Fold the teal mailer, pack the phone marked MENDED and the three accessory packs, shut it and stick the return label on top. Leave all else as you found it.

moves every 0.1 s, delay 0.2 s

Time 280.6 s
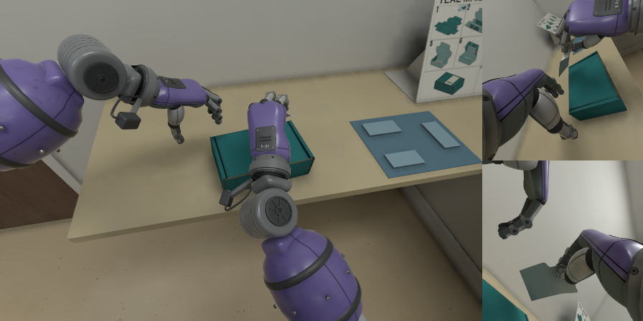C551 R513578343531535588477413543000t515540623i521551625m505550624r487547621e550607234 L476588342507599514416514448075t515498625i521408626m504407625r488407622e400557273 E497552

Rt501504499i499496499m500497499 Lt500493500i500504500m500503500
Lt500499500i500501500m500501500
Lt500495500i500503500m500502500
Rm500498499 Lt500502500i501499500m500499500
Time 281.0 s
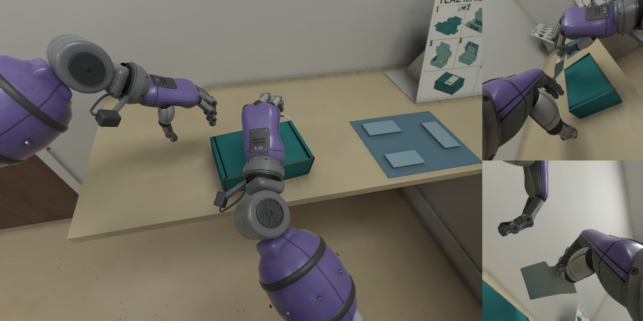C551 R513578343531535588477412542000t515541624i521552626m504550624r487547621e550607235 L474588342509599514411514456069t515495625i520411625m504411625r488409622e398557272 E497552

hold
L499501500i500498500
hold
hold
hold
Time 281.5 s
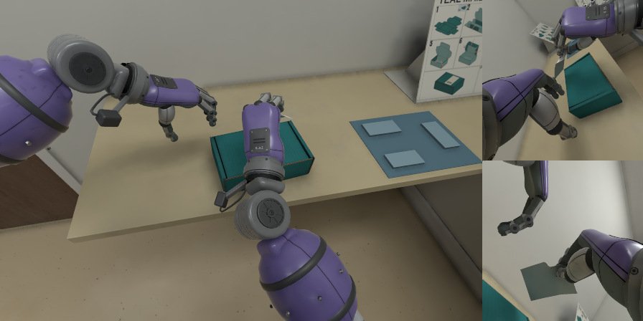C551 R513578343531535588477413542000t515540624i521551626m504550624r487547621e550607235 L473588342509599514411514456072t515496625i521410625m504410625r488409622e398557272 E497552

R500509503e508499505 L503502500t500499500r500503500
R499518505e515498510 L506504501t500495500i500503500m500502500r500506500
R500521505e518497512 L508505502t500499500i500502500r500502500
R500518502e518497511 L508505503500499500500t500496500i500505500m500505500r500505500
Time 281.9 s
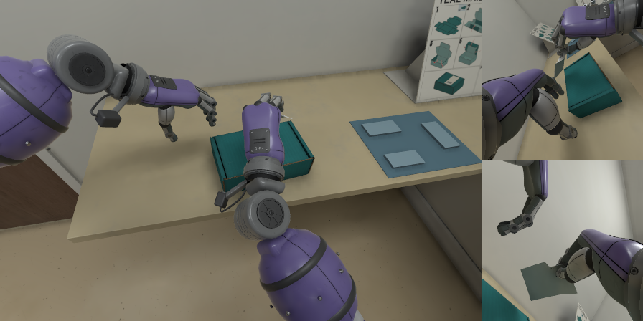C551 R513581344532535588477413542000t515540624i521551626m504550624r487547621e553606237 L474589342509599514411514456072t515496625i521410625m504410625r488410622e399557273 E497552

R502514496500500502500t501506498i500495498e517497506 L507504502t500496500i500505500m500505500r500504500
R503511491500500503500t501505498i500496498e513499498 L507504502500499500500m500505500r500505500
R504510489500500505500e508500492 L507504502t500496500i500505500m500505500r500504500
R503511489500500505500 L507505502t500496500i500505500m500505500r500505500
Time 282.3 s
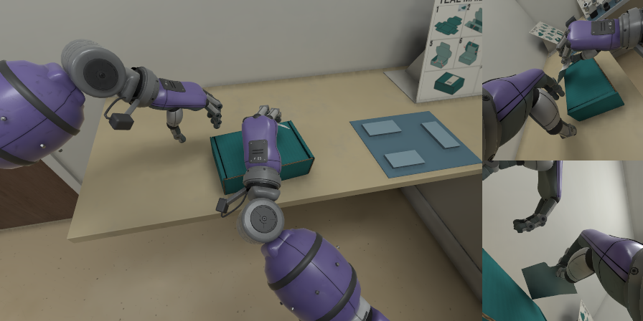C552 R513587344531535589477412542000t515540624i521551626m504550624r487547621e558605240 L477591342509599514412514455063t515492625i521415625m504414625r488415622e401558274 E497552

R503512490501500505500 L507505502500499500500t500496500i500505500m500505500r500505500
R503513491502500505500 L508505501t500496500i500505500m500505500r500505500
R503513492502500505500 L508505502500499500500t500496500i500505500m500505500r500504500
R502513492502500504500 L507504502t500496500
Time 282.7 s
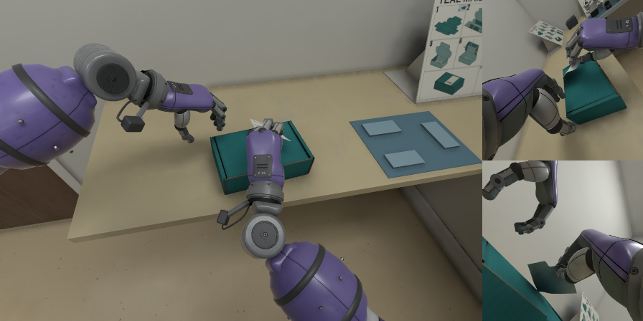C551 R514592339529536589484411542000t515540624i521551625m504550624r487547621e561605236 L480593343508599514412514454052t515487625i521421625m504420625r488421622e403559275 E497552

R501508495 L505503501t500496500
Li500503500
Li500501500
R500500500
